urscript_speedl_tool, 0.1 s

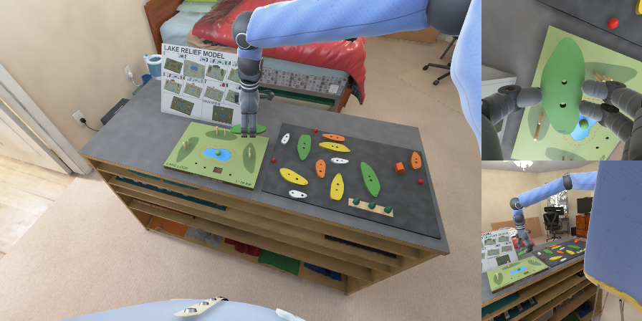R 27 609 649, 0 100 -1, -1 -1 -100, 47, tips 0 -36 159, 15 34 161, -15 34 161. Base. Camera 717, 0 78 62, 100 0 0

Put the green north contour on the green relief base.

speedl(in_tool([-0.225, -0.073, 0.009, -0.01, 0.01, 0.45]), a=5)
rq_move(202)
set_thumb([0.000, 0.000, 0.000])
set_index([0.000, 0.000, 0.000])
set_middle([0.000, 0.000, 0.000])
set_base([0.000, 0.000, 0.00])
